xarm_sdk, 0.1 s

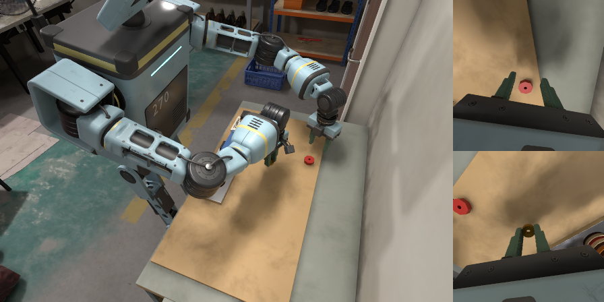R 432 48 90, 1 1 -100, -43 -90 -1, 23. L 581 198 77, 0 0 -100, 90 -44 0, 51. Base. Camera 546 -603 840, -27 62 -73, 93 37 -4
right.set_servo_cartesian([431.6, 48.0, 89.8, -179.4, -0.4, -25.7])
right.set_gripper_position(181)
left.set_servo_cartesian([581.3, 197.9, 77.2, 180.0, 0.1, 63.9])
left.set_gripper_position(395)
base.move(0.0, 0.0, 0.0)

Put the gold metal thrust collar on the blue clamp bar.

right.set_servo_cartesian([377.3, 32.2, 133.6, -180.0, 0.0, -17.7])
right.set_gripper_position(105)
left.set_servo_cartesian([581.1, 197.8, 77.5, 180.0, 0.1, 63.9])
base.move(-0.1, 0.0, 0.0)
